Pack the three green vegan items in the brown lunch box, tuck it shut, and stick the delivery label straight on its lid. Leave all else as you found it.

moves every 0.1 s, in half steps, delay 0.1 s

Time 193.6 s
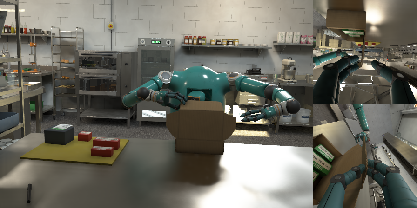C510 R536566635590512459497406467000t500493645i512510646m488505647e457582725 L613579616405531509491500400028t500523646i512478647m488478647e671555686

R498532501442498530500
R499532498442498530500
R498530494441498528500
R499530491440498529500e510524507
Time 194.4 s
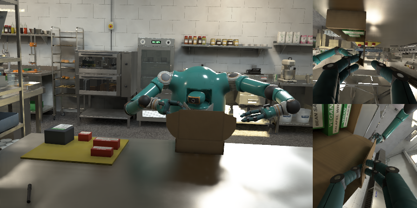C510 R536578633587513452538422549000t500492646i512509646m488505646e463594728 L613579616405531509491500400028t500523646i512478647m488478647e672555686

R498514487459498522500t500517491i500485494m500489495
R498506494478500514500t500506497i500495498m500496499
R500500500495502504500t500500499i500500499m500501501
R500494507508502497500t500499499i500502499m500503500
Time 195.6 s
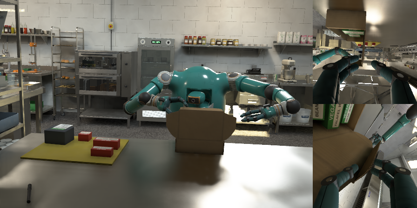C510 R536573635587513452540425553033t500476646i512529646m488522646e461592728 L613579616405531509491500400028t500523646i512478647m488478647e672555686

Ri500496500
Ri500494500
R500500500i500493500
Ri500493500
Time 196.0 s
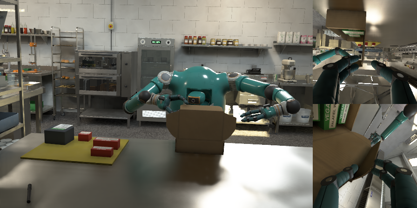C510 R536571635587513452539423550034t500475646i512530647m488523646e460591728 L613579616405531509491500400028t500523646i512478647m488478647e672555686

hold
Ri500494500
Ri500495499
hold
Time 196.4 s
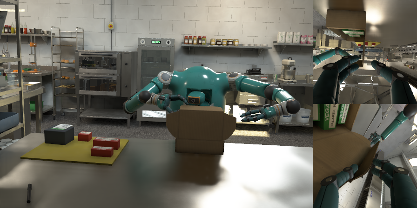C510 R536571635587513452539423550032t500475646i512526647m488523646e460591728 L613579616405531509491500400028t500523646i512478647m488478647e672555686

hold
R477498509t500503499i500496499m500499500
R453496517t500506498i500494498m500497499
R429492517495496506500t500509497i500493498m500494498
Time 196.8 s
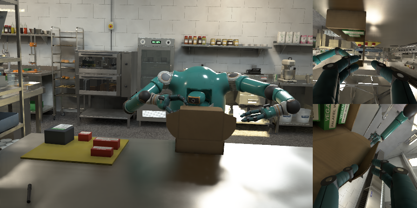C510 R535571636587513452539423550030t500476646i512524647m488523646e460591729 L613579616405531509491500400028t500523646i512478647m488478647e672555686

R415490512486490515500t500499501i500500501m500500501
R414492501474480526500i500502501m500502501
R422496492464472536500e493456473
R433496482461470541500
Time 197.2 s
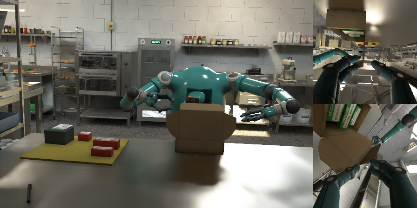C510 R518569639588518457543433560025t500479645i512521646m488521646e455588732 L612579616405531509491500400028t500523646i512478647m488478647e672555686

R442502478461470541500t500499500
R458508473461470541500
R473512470461470541500
R492516469461470541500
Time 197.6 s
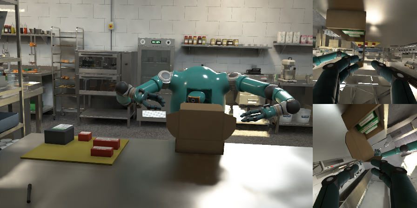C510 R505570635589535470542467585028t500477646i512522646m488522646e457577722 L612579616405531509491500400028t500523646i512478647m488478647e671555686

R507522472464472539500
R519522479474480529500
R524520485483490517500
R517514493491496509500
